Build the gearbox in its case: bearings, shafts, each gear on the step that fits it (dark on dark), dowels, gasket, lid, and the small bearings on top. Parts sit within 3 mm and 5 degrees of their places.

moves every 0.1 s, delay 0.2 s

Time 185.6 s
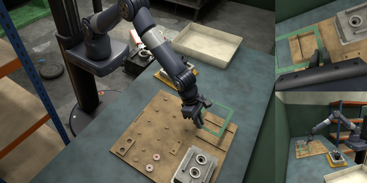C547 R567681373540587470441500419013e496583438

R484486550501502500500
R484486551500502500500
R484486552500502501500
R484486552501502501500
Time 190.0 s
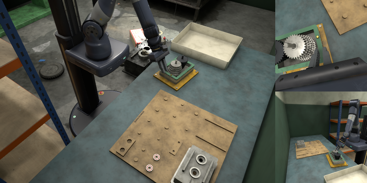C547 R538688464536587465430500428013e492557487

hold
hold
hold
hold
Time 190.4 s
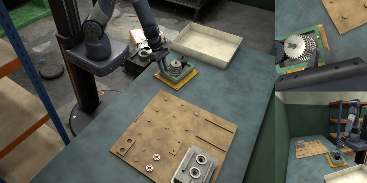C547 R538688464535587465430500428020e492557487

R499489497500502500500
R499479492501504500500
R499476478504508500500
R500480462507512500503
R500485452508514500500
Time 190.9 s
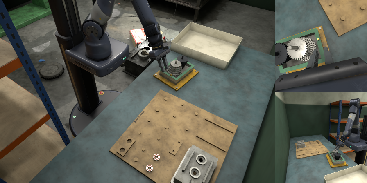C547 R538682462534587465427500431020e484553486

R500490448508514500500
R500493447507514499500
R501495447507515498500
R501496447507515498500
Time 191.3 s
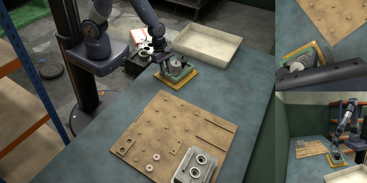C547 R539677444528591468416507446023e481552478

R501497447507515498504
R501497447507515497500
R502496448506514497503
R502496448506514497500
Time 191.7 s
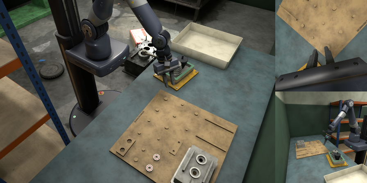C547 R540675418524593473406515470027e482556464

R502496448506515496500
R501497447506515495500
R502496447505514495503
R502496447505514495500
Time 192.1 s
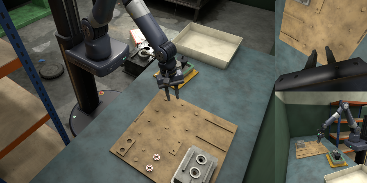C547 R541674398523595477403521490028e483561455

R502496448505515495500
R502496447505515494500
R503496448504514494503
R503497446503515494500
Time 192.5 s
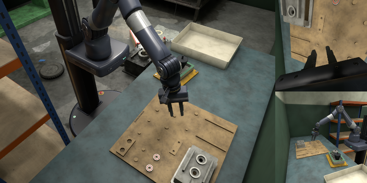C547 R543673372525595481406529516031e484573438

R503499446503515493500
R502503448503515493500
R502507451502514493503
R502512465501511494500
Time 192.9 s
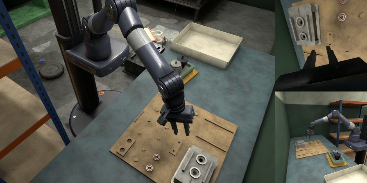C547 R544672352529594480413535536034e485583429

R501515479501508496500
R501510491
R500504498499501499500
hold
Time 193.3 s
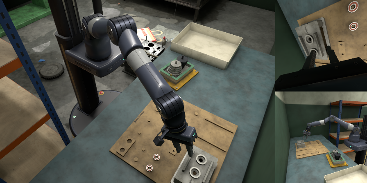C547 R545677336533592478423539551037e485599419

hold
R500499501
hold
R501502500
R503508498
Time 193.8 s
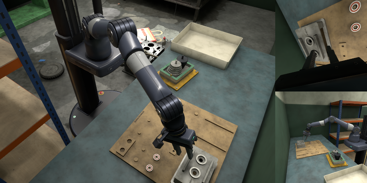C547 R545678335533591477424540551037e485600419

R505513497
R506515497
R505515497
R504513497
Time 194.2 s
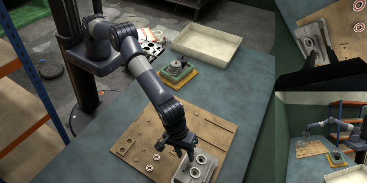C547 R547683334533592478424540551037e486604418

R503509498
hold
hold
R499499501500500500463
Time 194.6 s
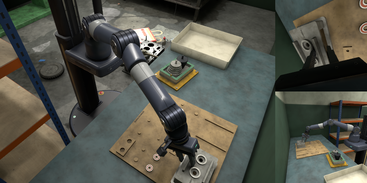C547 R549688333533592478424540551037e488610416

hold
hold
hold
hold
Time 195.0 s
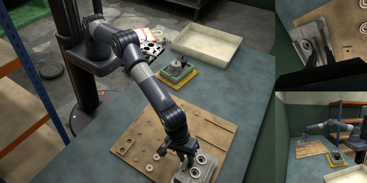C547 R549688333533592478424540551027e488610416

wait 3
R499498501
hold
hold
R500485503
R500472508499501499500
R501460520
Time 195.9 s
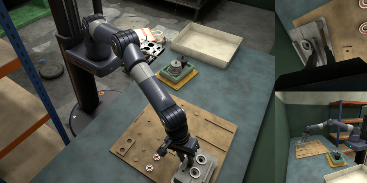C547 R549688333533592478424539552027e488610416

R500458534499501498500
R501463545499502498500
R501472551
R501480554500501499500
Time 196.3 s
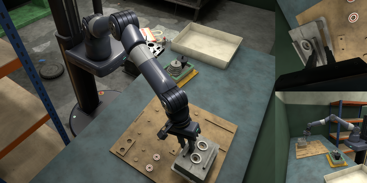C547 R549674344532592477425540553027e487594422

R501484553500501499500
R501485554500502499500
R500485555
R500485554499501499500
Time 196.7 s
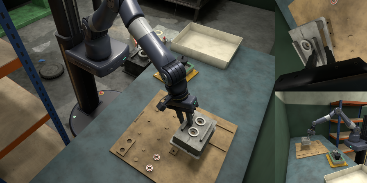C547 R549666369532592476427540555027e484571441

R501486553499501499500
R501486553500502499500
R501487553
R501486554499501499500
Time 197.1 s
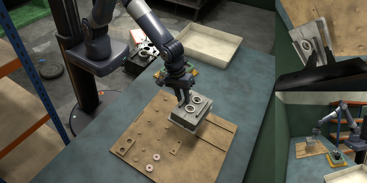C547 R549662390531592475428540557027e482562452

R500486554499501499500
R500486553500502499500
R501487552
R501486554499501499500
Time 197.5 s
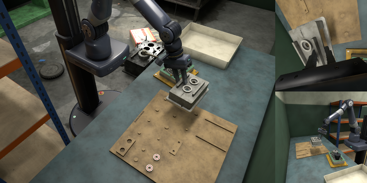C547 R549657413530592475429539559027e477553467

R500486553499501499500
R500486554500502498500
R501487553
R501487553499501499500
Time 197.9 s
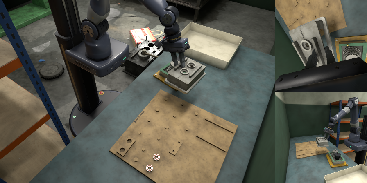C547 R550652436529592474431539560027e471548479

R500487553499501499500
R501489554499501499500
R501494553500501499500
R501504552500502499500
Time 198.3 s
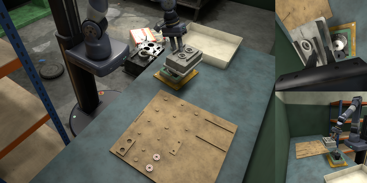C547 R550648459529592473432540562027e465546487

R500513546
R500520529
R500521512
R500513502499501499500
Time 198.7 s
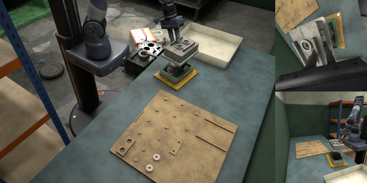C547 R550652480529592473434540564027e466546493

hold
hold
hold
hold
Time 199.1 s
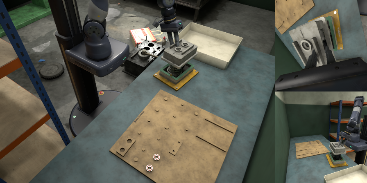C547 R550657482528592472434539564027e471547494

hold
R499497498
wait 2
R499497499
R499497499498500498500
hold
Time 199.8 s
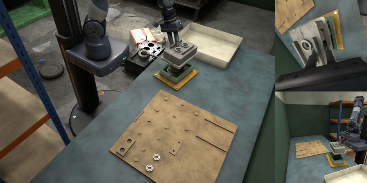C547 R550657481528592472434539564027e471547494

R499502500499500499500
R499511499
R498518499
R498521499
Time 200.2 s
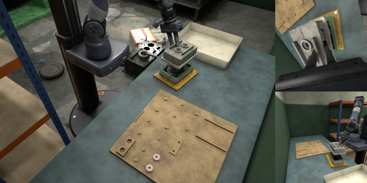C547 R550659481529592472434540564027e471547494

R499519500
R499516500
R499512500
R499508499
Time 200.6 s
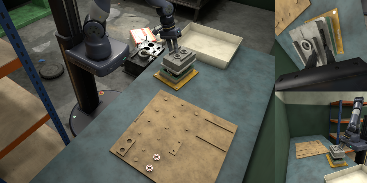C547 R550669481529592472434540564027e478550494

R499505499
R499504500
R498505500
R498505499
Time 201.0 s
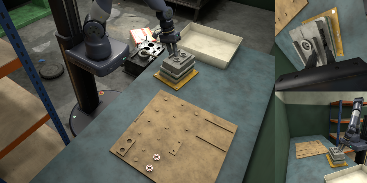C547 R550674481529592472434540564027e483552494

R499503499
hold
hold
hold
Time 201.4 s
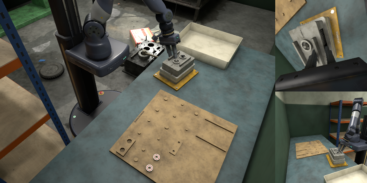C547 R550676481528592472434540564027e485553495

R499499499500500500510
R499499499500500500506
hold
hold
hold
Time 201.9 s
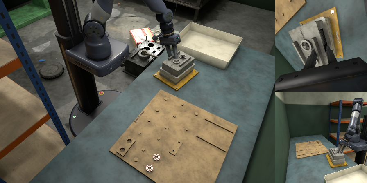C547 R550676481528592472434540564033e486553494

hold
hold
hold
R499500500
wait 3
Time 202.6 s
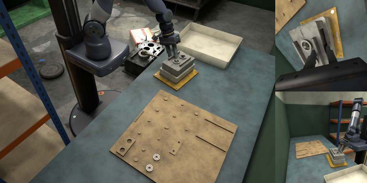C547 R550676481528592472434540564033e486553495

R496490503
R493481505
R492475501
R492475492501500501500
R491481474502499502500
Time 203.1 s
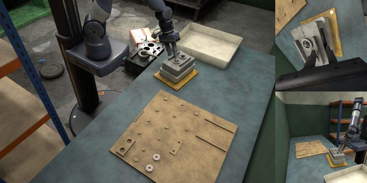C547 R549673482528592472434540564033e482551495

R490490457503498503500
R489499447503498503500
R489503446503498503500
R489506447502498503500
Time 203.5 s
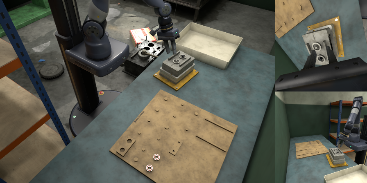C547 R545665469526593476432536564033e473548488

R489507447502498503503
R489508447502497503500
R488508446502497503500
R488509447502498504500
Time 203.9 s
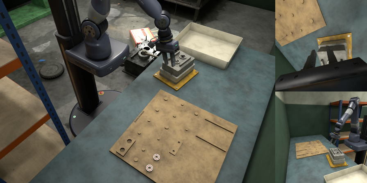C547 R541667450523595480429531563036e474549481

R488508447503498504500
R489508448503498503500
R489508447502498503500
R489508448502498504500
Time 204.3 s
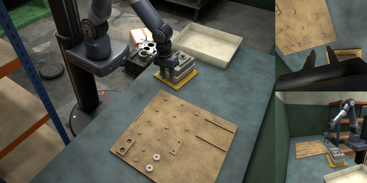C547 R536671424518597486425523562036e478554465

R488508448502498504503
R488508447502498503500
R489508448502498503500
R489508448502498503500
